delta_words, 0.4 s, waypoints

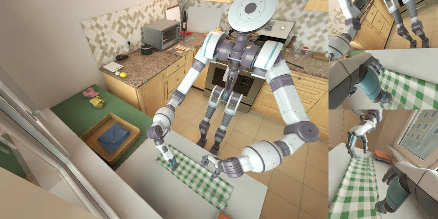R 15 993 463, 19 98 -11, 41 -18 -89, 72, tips 21 12 153, 29 104 154, 6 104 154. L 260 985 401, -24 96 -16, 25 -10 -96, 72, tips 21 -12 154, 30 -104 155, 6 -105 154. Base. Camera 1859, -3 71 70, 100 4 0

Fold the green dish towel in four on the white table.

R right 62 down 15 near 44 tipaway 1 ccw 15 tipleft 7 open 1t500500500i500500500m500500500 L left 28 down 15 away 42 tipaway 7 ccw 24 tipright 4 close 1t500500500i500500500m500500499 B500500500
